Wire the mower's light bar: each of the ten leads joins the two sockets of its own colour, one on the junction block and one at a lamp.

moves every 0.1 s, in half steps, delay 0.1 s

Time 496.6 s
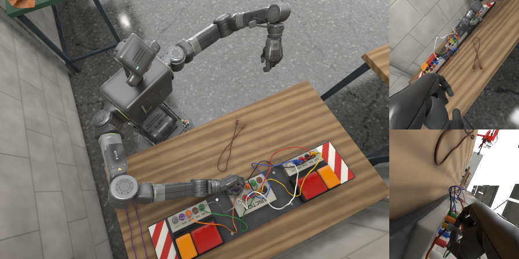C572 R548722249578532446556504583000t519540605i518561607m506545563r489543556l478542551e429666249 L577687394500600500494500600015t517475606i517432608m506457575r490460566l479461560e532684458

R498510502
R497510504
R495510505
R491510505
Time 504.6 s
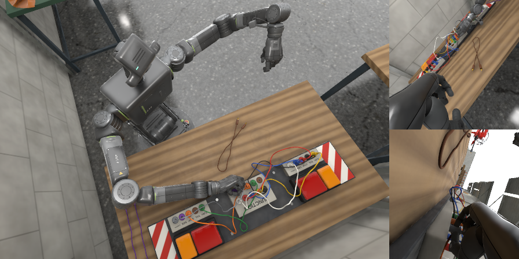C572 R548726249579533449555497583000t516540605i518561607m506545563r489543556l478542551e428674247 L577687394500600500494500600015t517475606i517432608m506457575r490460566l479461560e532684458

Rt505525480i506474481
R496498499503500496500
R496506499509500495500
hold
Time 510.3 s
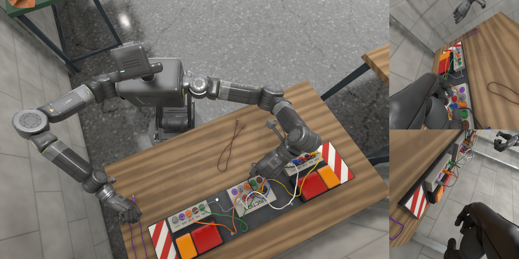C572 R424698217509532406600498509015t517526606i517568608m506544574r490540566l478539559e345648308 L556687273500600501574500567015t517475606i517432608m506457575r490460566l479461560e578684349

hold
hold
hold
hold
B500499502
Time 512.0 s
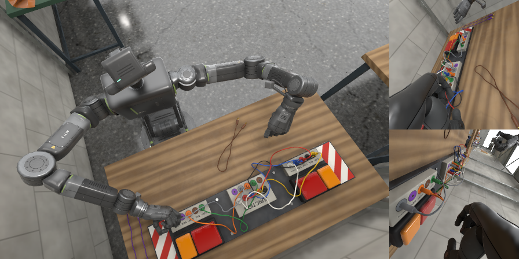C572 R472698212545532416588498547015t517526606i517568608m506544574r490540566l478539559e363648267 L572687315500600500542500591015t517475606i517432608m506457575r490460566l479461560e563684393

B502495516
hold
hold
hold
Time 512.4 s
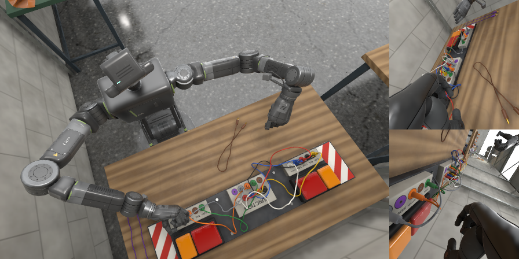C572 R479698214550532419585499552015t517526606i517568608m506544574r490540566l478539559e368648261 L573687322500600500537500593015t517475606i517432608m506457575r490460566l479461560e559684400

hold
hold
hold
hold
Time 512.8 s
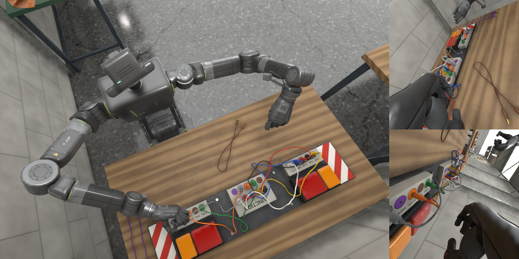C572 R479698214550532419585499552015t517526606i517568608m506544574r490540566l478539559e367648261 L573687322500600500537500593015t517475606i517432608m506457575r490460566l479461560e559684399

hold
hold
R496500499504500501500
R492504499510500503500
R486508498516500504500
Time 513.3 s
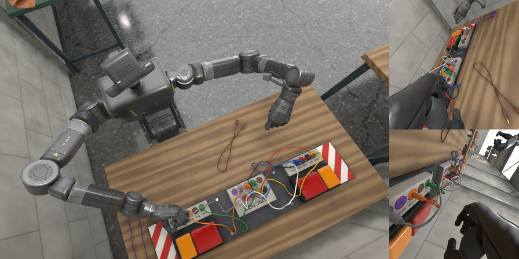C572 R478699213549535420585498552015t517526606i517568608m506544574r490540566l478539559e367649261 L573687322500600500537500593015t517475606i517432608m506457575r490460566l479461560e559684399

R482510498521502507500
R478512497527502510500
R474510499531502510500
R464514499537504513500
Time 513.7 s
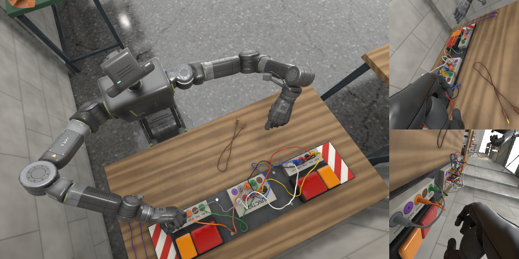C572 R475702213546549426586495551015t517526606i517568608m506544574r490540566l478539559e364650261 L573687322500600500537500593015t517475606i517432608m506457575r490460566l479461560e559684399

R455516502543504514500
R449512505547504514500e470528496
R438512508548506516500e470528496
R430508511550506519500e466528499
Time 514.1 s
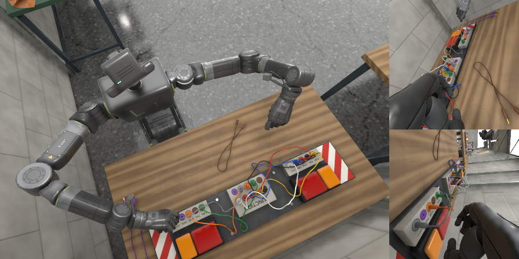C572 R464707214536576447589489544015t517526606i517568608m506544574r490540566l478539559e357656260 L573687322500600500537500593015t517475606i517432608m506457575r490460566l479461560e559684399

R422502514552508521500e467524502
R413502519552508521500e466530501
R407494520552506521500e465528503
R402490525552506521500e467524504
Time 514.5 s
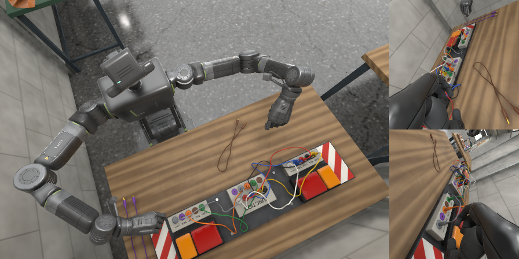C572 R449708218524593473592487536015t517526606i517568608m506544574r490540566l478539559e352660260 L573687322500600500537500593015t517475606i517432608m506457575r490460566l479461560e559684399

R402486527549506523500e471520506
R399482529547506522500e471522506 Le501502496
R399480529543506522500e473522506
R404478528540504519500e475516509
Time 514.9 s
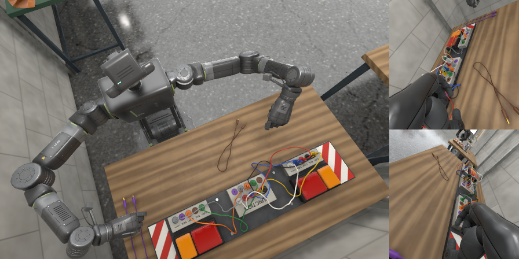C572 R428705224508600505596491528015t517526606i517568608m506544574r490540566l478539559e345665262 L573687322500600500537500593015t517475606i517432608m506457575r490460566l479461560e559684399

R412480527536502519500e479514509
R420480524530502516500e481514508
R431482521526502516500e483514508
R443484517520500513500e489508505
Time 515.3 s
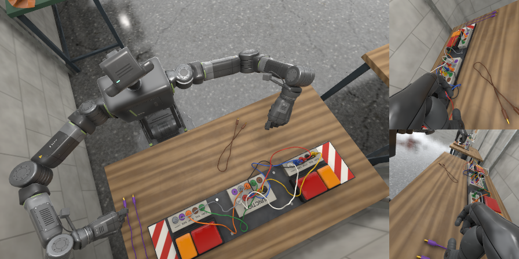C572 R408701231495595530597497523015t517526606i517568608m506544574r490540566l478539559e338669264 L573687322500600500537500593015t517475606i517432608m506457575r490460566l479461560e559684399

R458486513515500508500e494506501
R472488510509500505500
R485494506
hold
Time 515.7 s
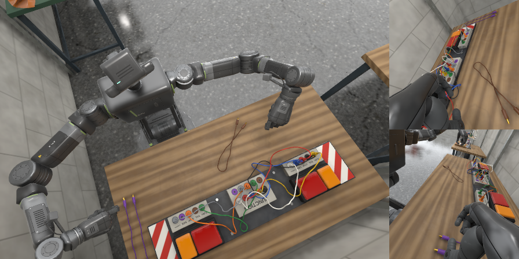C572 R402699233491592538597500523015t517526606i517568608m506544574r490540566l478539559e337670264 L573687322500600500537500593015t517475606i517432608m506457575r490460566l479461560e559684399

hold
hold
hold
R498538502
R497576504502498500500
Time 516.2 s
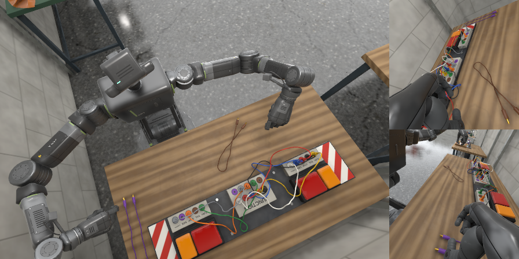C572 R402699233491592538597500523015t517526606i517568608m506544574r490540566l478539559e337670265 L573687322500600500537500593015t517475606i517432608m506457575r490460566l479461560e559684399

R497600504
R500598502500500500500
R498596502e494526501
R498590502
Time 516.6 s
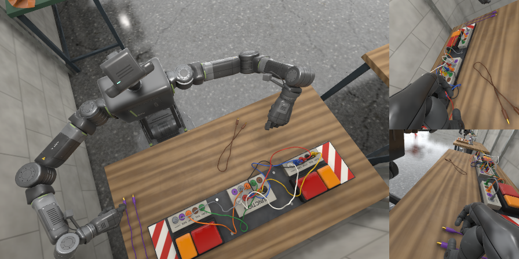C572 R402722233490592539597500524015t517526606i517568608m506544574r490540566l478539559e335679264 L573687322500600500537500593015t517475606i517432608m506457575r490460566l479461560e559684399

R498578502
R498566502
R498538500
hold
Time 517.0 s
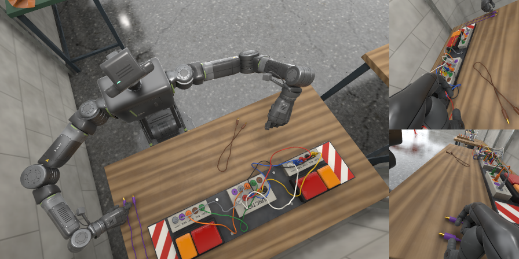C572 R402736233490592539597500524015t517526606i517568608m506544574r490540566l478539559e335683264 L573687322500600500537500593015t517475606i517432608m506457575r490460566l479461560e559684399

hold
hold
hold
R498512502500494500500
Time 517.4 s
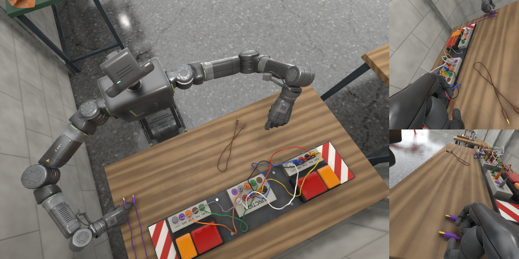C572 R402736233490592538597500524015t517526606i517568608m506544574r490540566l478539559e335683264 L573687322500600500537500593015t517475606i517432608m506457575r490460566l479461560e559684399

R498524502500488500500
R498528502
R500522500
R498518500
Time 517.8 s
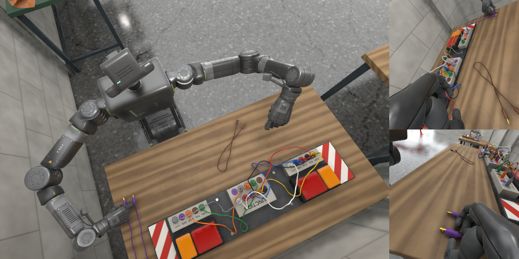C572 R402741233488592538596500529015t517526606i517568608m506544574r490540566l478539559e337686263 L573687322500600500537500593015t517475606i517432608m506457575r490460566l479461560e559684399

R498512502
R498506502
hold
hold
Rt500505500i500495500
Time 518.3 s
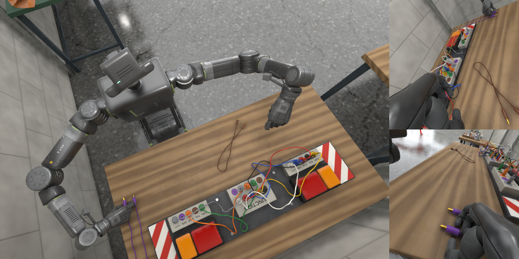C572 R401743233488592538596500529015t517526606i517568608m506544574r490540566l478539559e337686263 L573687322500600500537500593015t517475606i517432608m506457575r490460566l479461560e559684399

hold
Ri500495500
Ri501495500
Ri501495500
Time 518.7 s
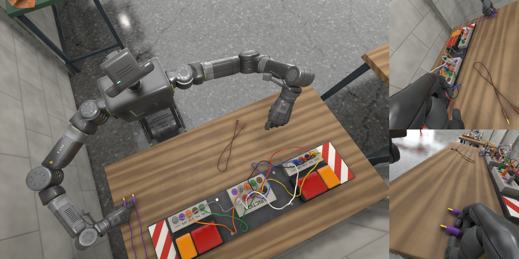C572 R401743233488592538596500529008t517530606i518563608m506544574r490540566l478539559e337686263 L573687322500600500537500593015t517475606i517432608m506457575r490460566l479461560e559684399

Rt500502500i501495500
Rt500503500i500495500
Rt500504500i500495500
Rt501504498i501495497
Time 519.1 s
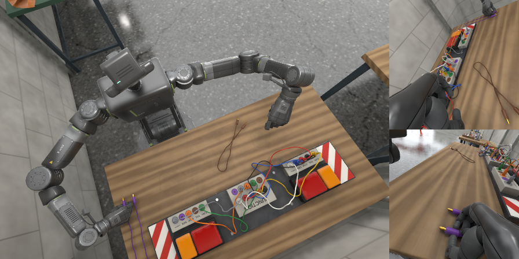C572 R402743233488592538596500529004t517532607i518558608m507544574r490540566l478539559e337686263 L573687322500600500537500593015t517475606i517432608m506457575r490460566l479461560e559684399

Rt502515491i503486490m500500498r500500497l501500498
Rt503524484i505479482m500500497
Rt502519489i504482488m500500497r500500497l501501497
Rt501514493i502486492m500500497r500500497l501501497
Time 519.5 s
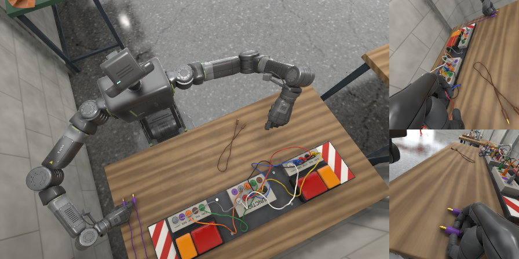C572 R401743233488592538596500529001t518534605i519557606m507544571r490540563l479539557e337686263 L573687322500600500537500593015t517475606i517432608m506457575r490460566l479461560e559684399

Rt501510495i502489494m500500497
Rm500500497r500500497l500500498
Rm500500497r500500497l500500498
hold
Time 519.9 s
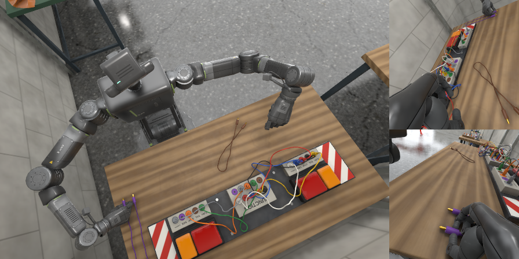C572 R401743233488592538596500529001t518534606i520557607m507544568r490540560l479540554e337686263 L573687322500600500537500593015t517475606i517432608m506457575r490460566l479461560e559684399

Rm500500497r500501497l500501498
R500494502
R500486502m500500497l500501498
R500470500
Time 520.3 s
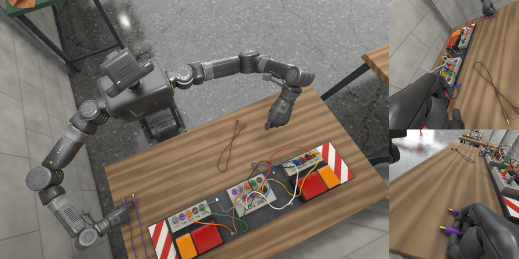C572 R402743233488592538596500529001t518534606i520557607m507544565r490541557l478541552e337686263 L573687322500600500537500593015t517475606i517432608m506457575r490460566l479461560e559684399

R500456500m500501498r500501499l500501499e500478500
R504440499
R508430499498500500500
R518418498492504497500r500502499
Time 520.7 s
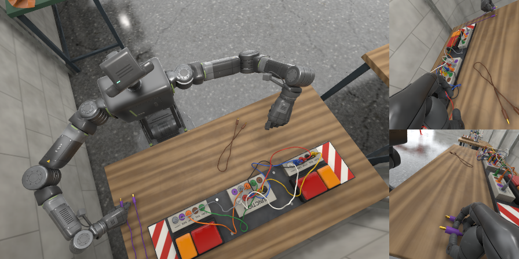C572 R403731233489592537596500529001t518534606i520557607m507545562r490542556l478542551e337682263 L573687322500600500537500593015t517475606i517432608m506457575r490460566l479461560e559684399

R526410499482512496500
R534414499474516495500e482462514
R538424499471520494500
R543434498469520494500
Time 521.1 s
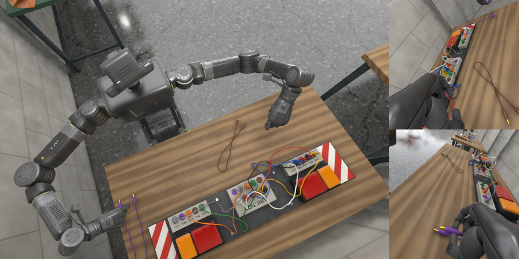C572 R409716232494597525598501521002t518534606i520557607m507545562r490543556l478542551e335676265 L573687322500600500537500593015t517475606i517432608m506457575r490460566l479461560e559684399

R545444496467520494500
R545454496466520496500
R547460498466522498500
R547466498466522499500
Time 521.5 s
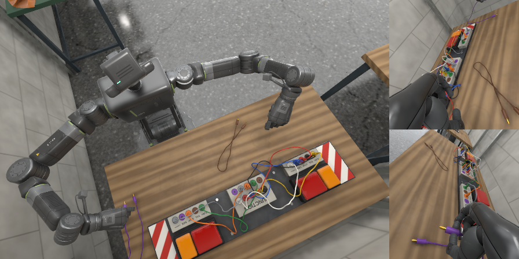C572 R418706230499600503600501506002t518534606i520557607m507545562r490543556l478542551e332671267 L573687322500600500537500593015t517475606i517432608m506457575r490460566l479461560e559684399

R549470498466520499500e510470501
R549474496466520499500e516466498
R549478496467520502500
R549484496467522504500
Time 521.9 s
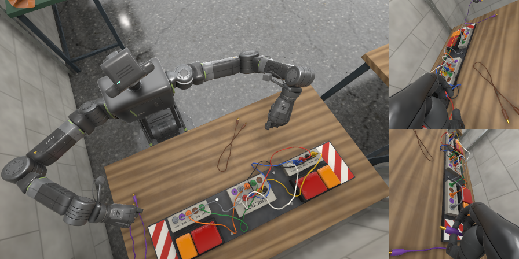C572 R430700228497597476599501489002t518534606i520557607m507545562r490543556l478542551e336664267 L573687322500600500537500593015t517475606i517432608m506457575r490460566l479461560e559684399

R551486497467522506500
R551490497467520508500
R551492497467520508500
R549496496467520508500t502512493i502487493
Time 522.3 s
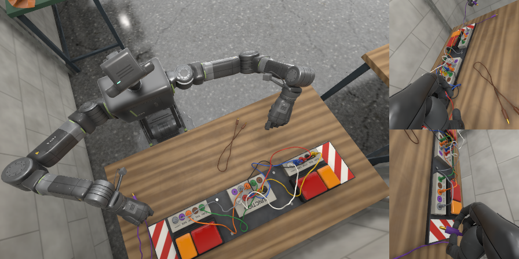C572 R441697226487589456597501474001t518534606i520557607m507545562r490543556l478542551e346657264 L573687322500600500537500593015t517475606i517432608m506457575r490460566l479461560e559684399

R549498496468520510500t502511494i501489494
R549502494468522512500
R551504495468522512500e600468489
R551510495468520512500t501512493i503488493
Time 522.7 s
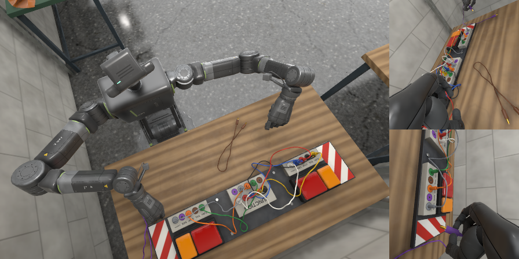C572 R451698225473575440591501460002t519534606i519557607m507545562r490543556l478542551e363651261 L573687322500600500537500593015t517475606i517432608m506457575r490460566l479461560e559684399

R551512495470520514500t501511494i502489494
R549518494472520516500
R547520494472520516500
R545528494471520518500t501512493i503487493
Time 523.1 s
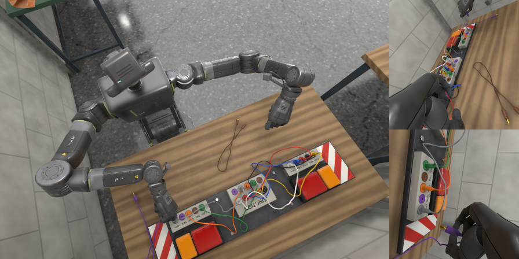C572 R461701223456558431585501447002t518534606i519557607m507545562r490543556l478542551e386649261 L573687322500600500537500593015t517475606i517432608m506457575r490460566l479461560e559684399

R545532494471520518500
R545542494475520519500t501511494i503489494
R539550493480516517500e602540522
R527556495487510510500t501514492i501486491e569548511
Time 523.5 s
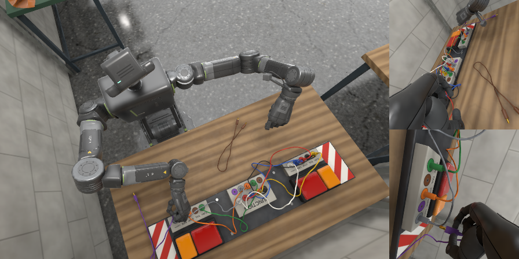C572 R469707221441541430577501436001t518534606i524557608m507545562r490543556l478542551e404653263 L573687322500600500537500593015t517475606i517432608m506457575r490460566l479461560e559684399

R514550500t502516491i495486492e533554496
R502536500t503516491e511542491
Rt504519488i501482488e503522494
Rt504522486i503478485
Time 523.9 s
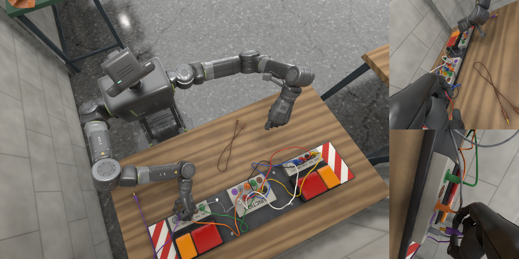C572 R473716221438536430575500434001t516535606i520556608m507545562r490543556l478542551e413663264 L573687322500600500537500593015t517475606i517432608m506457575r490460566l479461560e559684399

Rt505525483i505476482
Rt506527481i506475480
R496498499t506529479i507473478
hold
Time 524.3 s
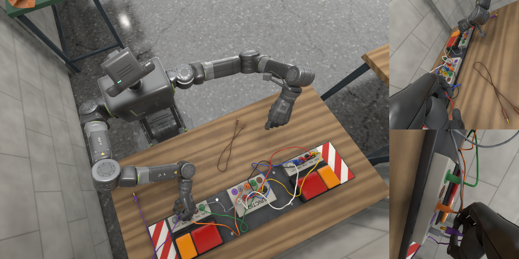C572 R473716221439536430575500434001t516535606i519556608m507545562r490543556l478542551e413663263 L573687322500600500537500593015t517475606i517432608m506457575r490460566l479461560e559684399

Ri507473478
R498504500496500499500
R498512500488500498500
R498520500484500496500
